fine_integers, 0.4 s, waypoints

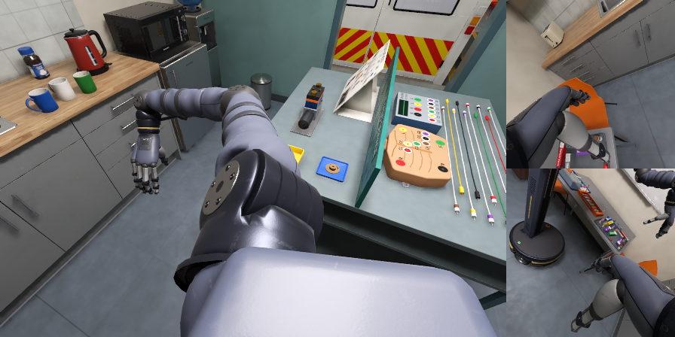R 406 -538 1007, 0 0 -100, -7 100 0, 96, tips 15 -12 123, 21 106 124, 4 106 125, -13 107 122, -28 104 102. L 607 -35 1067, 0 0 -100, -100 0 0, 96, tips 15 12 123, 21 -106 124, 4 -106 125, -13 -107 122, -28 -104 102. Base. Head -83 46. Camera 57 -82 1549, 9 -69 -72, -99 -12 0
40569,-53807,100693,-1142,31369,25,9600,1497,-1206,12306,2110,10570,12422,397,10637,12531,-1253,10674,12161,-2813,10440,10220,60724,-3536,106723,-22204,22191,8,9600,1502,1197,12309,2112,-10564,12424,397,-10617,12530,-1256,-10691,12154,-2814,-10436,10223,0,0,0,-14491,7987

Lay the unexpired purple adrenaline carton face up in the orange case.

40924,-53594,100670,-1279,31370,26,9600,1492,-1200,12307,2113,10562,12425,393,10631,12533,-1256,10666,12164,-2814,10435,10224,60979,-3343,106605,-22226,22205,13,9600,1502,1196,12309,2112,-10563,12424,397,-10617,12531,-1256,-10692,12153,-2814,-10435,10223,32,2,1368,-14488,7987
